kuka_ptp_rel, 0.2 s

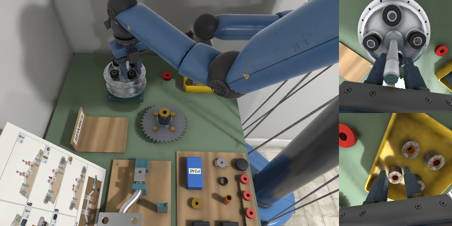R joints -24 -9 101 0 -92 -121, 355 -92 31, 0 0 -100, -57 -82 0, 34. L joints -21 24 75 0 -99 160, 551 38 118, 0 0 -100, -65 -76 0, 38. Torso joints 820. Base. Camera 273 512 676, 16 -54 -83, -94 -33 4

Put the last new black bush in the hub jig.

L: PTP_REL {A1 0.10, A2 0.09, A3 2.72, A4 0.01, A5 -2.83, A6 -1.08}
L: GRIP(13.7)
